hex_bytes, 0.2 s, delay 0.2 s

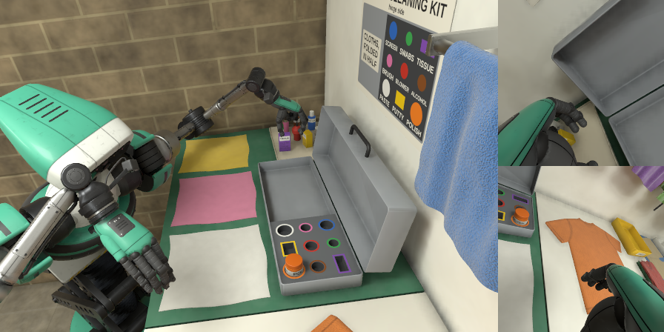R -256 534 475, 0 100 0, 82 0 -57, 96, tips 15 -12 123, 21 106 124, 4 106 125, -13 107 122, -28 104 102. L 91 573 1069, 1 100 -1, -99 0 -15, 49, tips 15 -15 125, 24 -79 125, 6 -79 125, -10 -41 66, -22 -39 60. Base. Camera 707, -5 55 84, 100 10 0

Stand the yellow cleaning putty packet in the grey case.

8008008008008008000008008008008008008008008008008008008008008008006916E381A7F97FD77D7D8800800800800800800800800800800800800800800800800800800
